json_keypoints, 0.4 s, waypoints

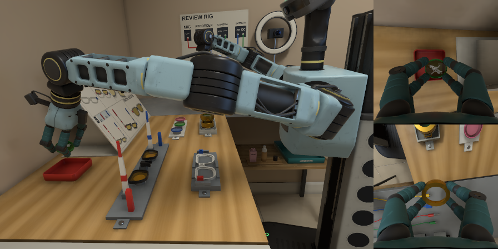R 434 -219 126, 0 0 -100, 100 9 0, 37, tips 19 -26 131, 19 27 131, -19 28 131, -19 -27 131. L 679 363 81, 43 -14 -89, 15 -96 22, 26, tips 19 21 130, 19 -21 131, -19 -20 130, -19 21 131. Base. Camera 211 766 290, 30 -90 -31, -95 -29 -6
{"right": {"points": [433.8, -219.0, 245.9, 405.9, -221.3, 125.8, 462.7, -216.1, 126.0], "thumb": [18.7, -26.3, 130.8], "index": [18.6, 26.9, 130.8], "middle": [-18.6, 27.9, 130.8], "ring": [-18.6, -27.4, 130.9]}, "left": {"points": [627.8, 379.6, 187.9, 682.4, 341.0, 85.6, 675.5, 385.1, 75.5], "thumb": [18.8, 21.2, 130.3], "index": [18.6, -20.7, 130.8], "middle": [-18.6, -20.2, 130.4], "ring": [-18.6, 20.9, 130.5]}, "base": [0.0, 0.0, 0.000]}

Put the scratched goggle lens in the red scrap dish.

{"right": {"points": [433.5, -219.2, 246.1, 412.9, -220.6, 126.0, 455.0, -216.7, 126.2], "thumb": [18.1, -14.9, 128.3], "index": [20.6, 6.9, 124.8], "middle": [-16.6, 7.9, 124.8], "ring": [-16.6, -8.4, 124.9]}, "left": {"points": [634.5, 378.2, 178.7, 689.4, 347.2, 75.4, 684.8, 377.2, 68.6], "thumb": [18.6, 18.0, 129.4], "index": [18.6, -13.4, 128.8], "middle": [-18.6, -14.5, 128.6], "ring": [-18.6, 14.3, 128.6]}, "base": [0.2, 0.2, 0.000]}
